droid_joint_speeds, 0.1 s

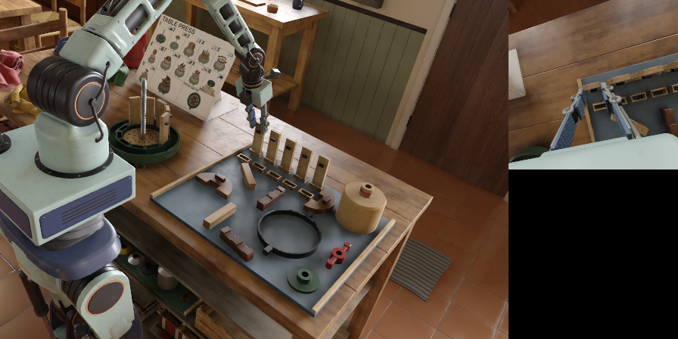R joints -10 50 -13 90 26 20 -20, 683 12 135, 37 0 -93, 1 -100 0, 35. Torso joints 457. Base. Camera -375 -702 830, 69 45 -56, 63 -77 15

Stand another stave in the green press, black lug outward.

[-0.10, -0.30, -0.13, 0.12, -0.07, 0.19, 0.08, 0.99, 0.001, 0.000, 0.000, 0.00]
